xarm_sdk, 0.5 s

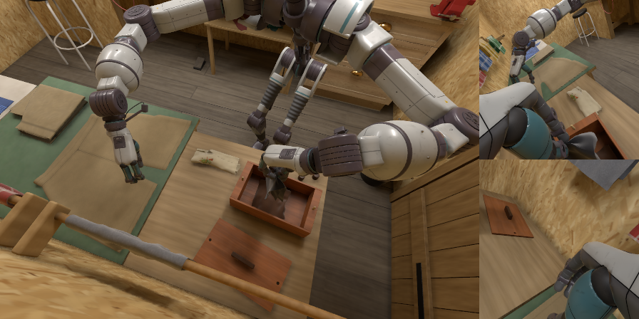R 887 -145 935, 9 10 -99, 66 73 14, 36, tips 21 29 153, 30 86 154, 6 86 154. L 651 276 1052, -1 -1 -100, -23 97 0, 0, tips 21 -46 153, 31 -64 155, 6 -62 153. Camera 974 356 1690, -40 -27 -88, -59 81 2
right.set_servo_cartesian([887.0, -144.5, 935.3, 172.0, -0.1, 137.9])
right.set_gripper_position(260)
right.move_thumb(21.4, 29.4, 152.9)
right.move_index(29.7, 86.3, 154.2)
right.move_middle(5.6, 86.2, 154.0)
left.set_servo_cartesian([651.0, 276.0, 1051.7, -179.8, -0.6, -166.8])
left.set_gripper_position(0)
left.move_thumb(21.0, -46.4, 153.4)
left.move_index(31.0, -63.8, 155.0)
left.move_middle(6.1, -61.8, 152.9)

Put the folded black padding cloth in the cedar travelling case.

right.set_servo_cartesian([886.5, -144.7, 934.0, 172.1, 0.0, 137.8])
right.set_gripper_position(262)
right.move_thumb(21.4, 29.5, 152.9)
right.move_index(29.4, 87.0, 154.1)
right.move_middle(5.6, 86.4, 153.9)
left.set_servo_cartesian([634.5, 341.3, 1018.5, -179.9, -0.8, -167.4])
left.move_thumb(25.9, -82.8, 136.8)
left.move_index(28.0, -39.8, 143.2)
left.move_middle(6.7, -53.6, 148.4)
